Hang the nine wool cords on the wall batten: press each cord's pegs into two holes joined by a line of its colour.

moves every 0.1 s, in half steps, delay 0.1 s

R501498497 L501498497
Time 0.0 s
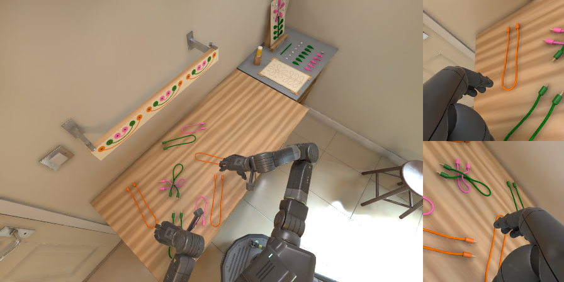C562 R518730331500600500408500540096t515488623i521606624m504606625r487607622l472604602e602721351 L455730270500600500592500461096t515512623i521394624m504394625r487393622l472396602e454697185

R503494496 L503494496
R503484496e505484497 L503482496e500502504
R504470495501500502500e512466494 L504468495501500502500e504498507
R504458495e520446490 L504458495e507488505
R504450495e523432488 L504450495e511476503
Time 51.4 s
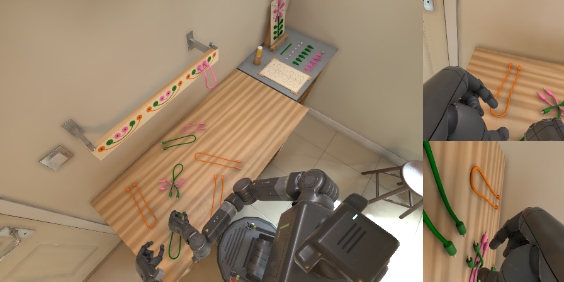C562 R455758290497565576400495501016t515525624i515569625m506543574r490540566l479539560e533735312 L439725256519571568596500473017t515475625i515431625m506457574r490460566l479461560e487717149

R496560497e486488507
R497562499498502501500e485486506
R498550501e487488505
R501534502e491492500
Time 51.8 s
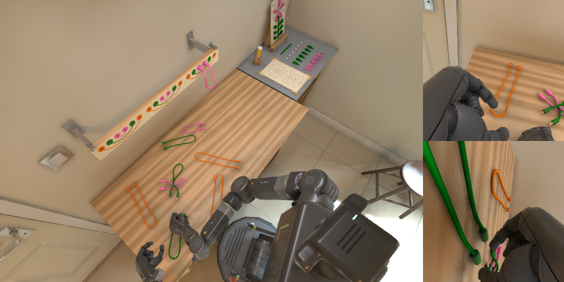C562 R454769290498565576400495502016t515525624i515569625m506543574r490540566l479539560e531733313 L439725256519571568596500473017t515475625i515431625m506457574r490460566l479461560e487718149

R503516501
hold
hold
Rt502499500
R501500502
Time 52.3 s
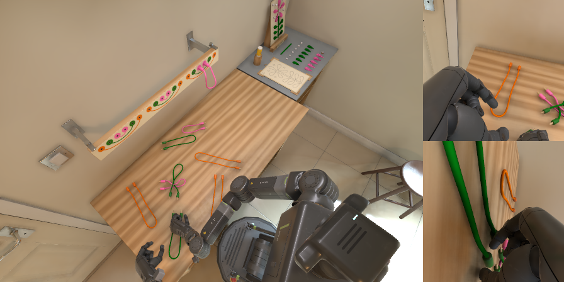C562 R454773290498565576400495502015t514526624i515569625m506543574r490540566l479539560e530732313 L439725256519571568596500473017t515475625i515431625m506457574r490460566l479461560e487717149

R501502502t502504500i500497500
R501504502e494494501
R501506502t502504500i500497500e492492502
Rt503505500i500497500
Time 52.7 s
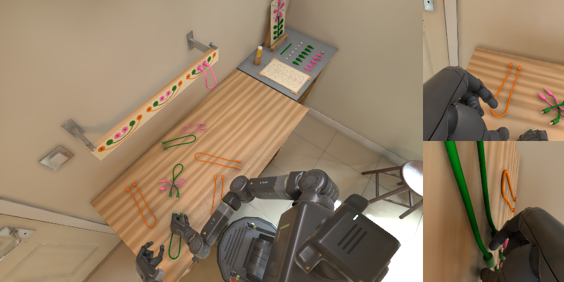C562 R454773290498565576400495502013t512527624i515567625m506543574r490540566l479539560e530732313 L440725256519571568596500473017t515475625i515431625m506457574r490460566l479461560e487717149

Rt503505500i500497500
Ri500496500
Rt503505500i500495500
Rt503505500
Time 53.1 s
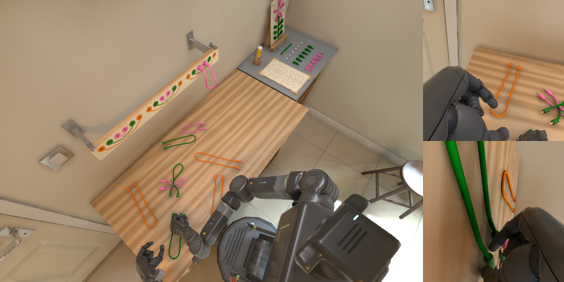C562 R454773289497565576400495501010t512529624i515566625m506543574r490540566l479539560e529731314 L439725256519571568596500473017t515475625i515431625m506457574r490460566l479461560e487717149

Rt503505500i501494500
Rt503506500i501493500
R503488505i501492500e492492506
R503464505t502505500i501491499e485482515
